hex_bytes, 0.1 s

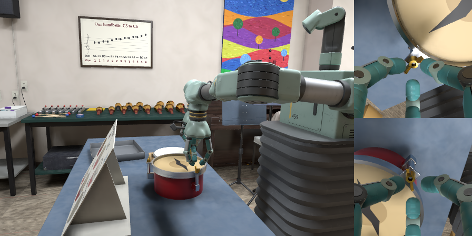R 76 307 1050, 0 100 -1, 97 0 -22, 22, tips 0 -19 146, 16 10 146, -16 10 146. L 75 307 839, 0 100 0, -20 0 98, 22, tips 0 19 146, 16 -9 147, -16 -10 147. Base. Camera 462, 0 18 98, 100 -2 0

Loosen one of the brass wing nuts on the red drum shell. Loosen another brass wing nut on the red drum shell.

7FB7FD7F5802800ACDD808008008008008008008008008007F37F7807805800AC9D94800800800800800800800800800800800800
